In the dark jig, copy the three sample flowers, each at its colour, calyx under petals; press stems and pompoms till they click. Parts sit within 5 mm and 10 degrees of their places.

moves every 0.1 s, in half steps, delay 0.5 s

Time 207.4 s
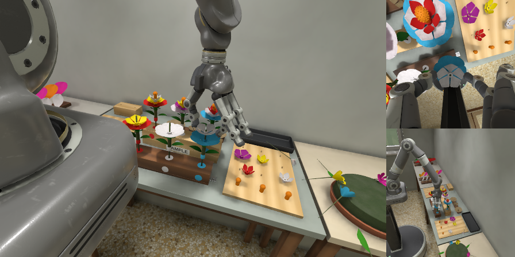C529 R516560370503600498580496440061t500457676i530614666m500541678r470616665e470412330

Ri500505496m500497500r500503498
Rt500501500i500502499m500499500r500501499
Rt500499500i500501500m500501500r500500499
Rt500498500m500503500r500499501
Rt500496500i500499501m500504500
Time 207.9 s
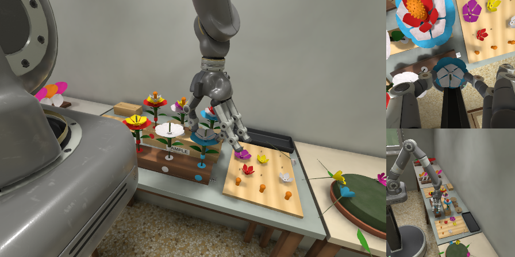C529 R516563370503600498580496440061t500457676i530614666m500541678r470616665e471414333

Rt500495500m500505500
Rt500494500i500505496m500505500r500503497
Ri500508493r500506495
Rr500505495
Rt500499500i500506494r500505496
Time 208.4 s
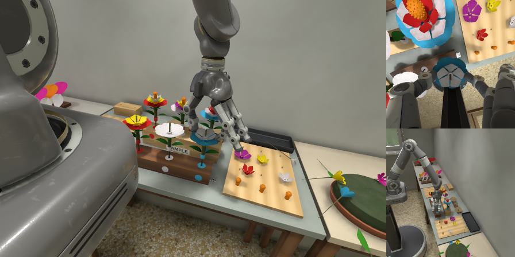C529 R516563370503600498580496440063t500456676i530614666m500542678r470617664e472414333

R500496500i500504496r500505495
R500480500500498500500i500503497
R507464503500492500500
R527458518500482500500r500505496
R552462535500470500500i500501500r500505496
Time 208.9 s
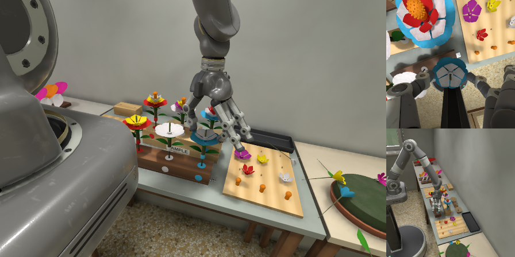C529 R516563370503600498580496440074t500450676i530621660m500548678r470620661e472414333

R570474547500462500500
R578484551499456503500
R582486553501452502500
R582490553502450499500
R579502553500448500500
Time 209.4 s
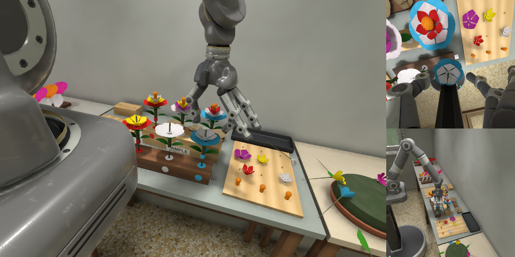C529 R521555373504600499586496449074t500450676i530624657m500548678r470621660e471412329

R575520550500448500500
R565546543502450499500
R549570532502450499500
R527586518502450499500
R513594508502454499500
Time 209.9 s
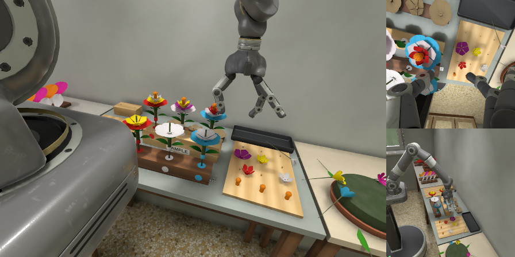C529 R543551387503600500600497492074t500450676i530625657m500548678r470624657e483418335

R504592502502460499500
R498582501502468499500
R497562499502478499500
R499540498502488499500
R497520499
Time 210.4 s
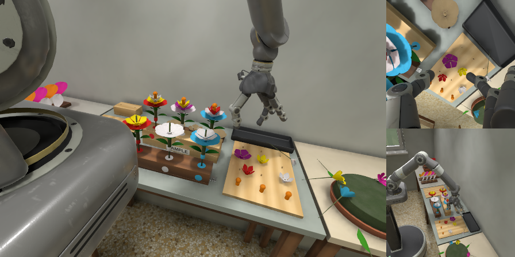C529 R556569396502600500592498540074t500450676i530625657m500548678r470625657e500433344

R497508499502498499500
hold
hold
R502500499
hold
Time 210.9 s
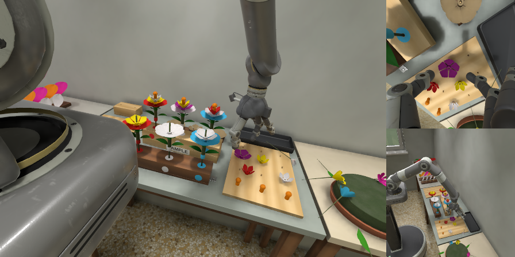C529 R557586397502600501580498560074t500450676i530625657m500548678r470624657e508444348

hold
hold
R499514496500502500500
R502530492
R503538493500502500500
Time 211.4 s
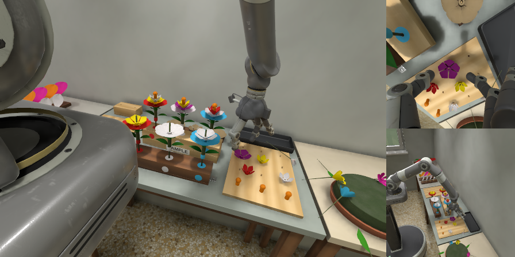C529 R557587397502600502580497560074t500450676i530625657m500548678r470625657e509444348

R501538497
R499534498
R500526500
R501516502
R501506502
hold
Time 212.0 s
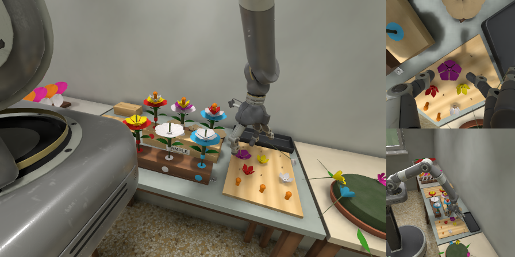C529 R557592395502600502581497559074t500450676i530625657m500548678r470625657e510447349

hold
Rt500505500m500495500
hold
Rt500505500m500495500
Rt500505500m500495500
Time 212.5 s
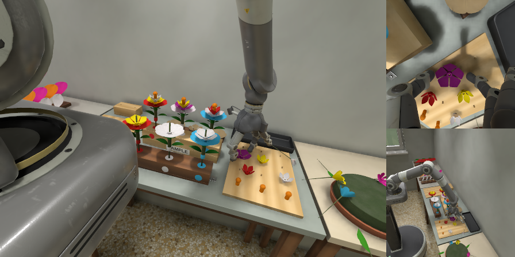C529 R557598395502600502581497559074t500450676i530625657m500548678r470625657e512452351

Rt500502500i500499500m500497500
Ri500497502r500498502
R500500500t500503499i500497503m500497499r500497503
Ri500499500r500496503
Rr500497503
Rt500502500i500501499r500498502
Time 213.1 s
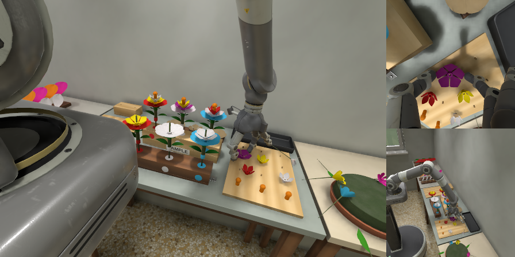C529 R557598395502600502581497559065t500455676i530625657m500542678r470625657e512452351

R500488500500502500500r500496503
R500468500500504500500r500498501
R500452500500508500500
R500446500500512500500
R499446498501516502500
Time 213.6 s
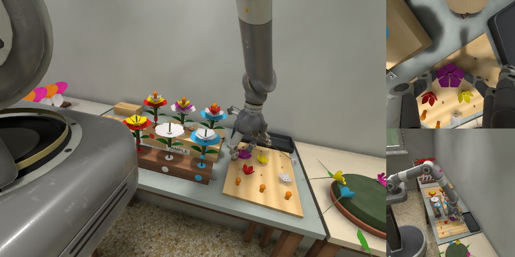C529 R557598395502600502581497559062t500456676i530616664m500541678r470620661e512452351

R500444500498518501500
R500442500498518501500
R498444501500518500500
R500444500500520500500
R500444500498520501500
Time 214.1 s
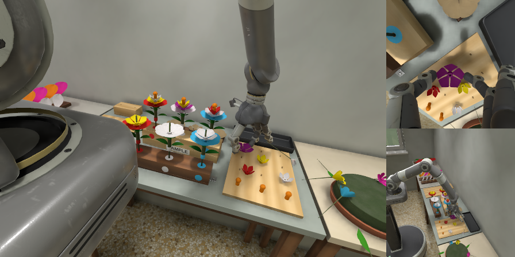C529 R557589395503600502584497554062t500456676i530616665m500541678r470613666e509445348

R500444500498520501500
R500444500500522500500
R500444500500522500500
R500444500500522500500e484478484
R498444501498524501500
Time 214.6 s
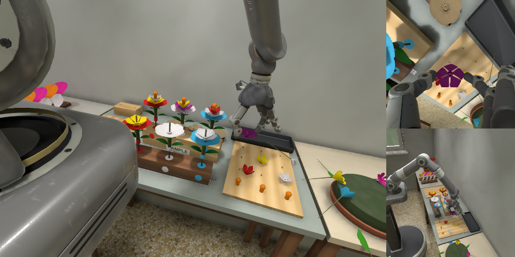C529 R557573395503600502593497538061t500456676i530616665m500541678r470613667e502436345

R497442499498524501500
R489438498500526500500
R479438495500528500500
R464442490500530500500
R444452485498534501500
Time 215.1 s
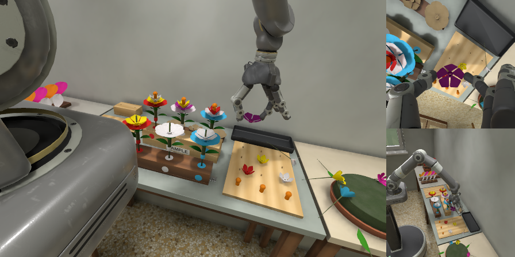C529 R557557395503600501598497517061t500456676i530616665m500541678r470613667e496429341

R424470481498538501500
R411492476498542501500
R403510474498544501500
R400518474500546500500
R400522474500544500500
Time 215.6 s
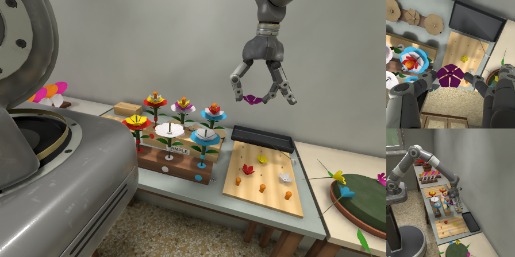C529 R552540394503600501599497490061t500456676i530616665m500541678r470613667e487421336

R399522472498544501500
R397522473498542501500
R398522475498540501500
R403524474498538501500
R411526476500532500500
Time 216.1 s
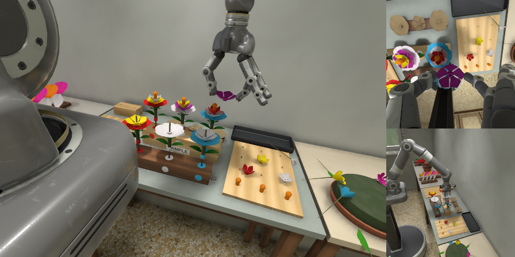C529 R527539387503600500587497450061t500456676i530616665m500541678r470613667e472412328

R433530483500524500500
R464534490498516501500
R488530496499510503500
R497516499
hold
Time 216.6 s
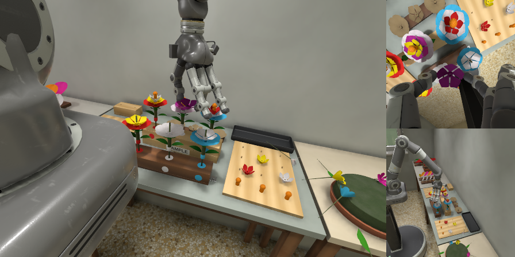C529 R499545380502600498561497420061t500456676i530616665m500541678r470613667e460407321

R499502498500500500500t500502500r500506495
R500502500
Rm500497500
hold
R500502500
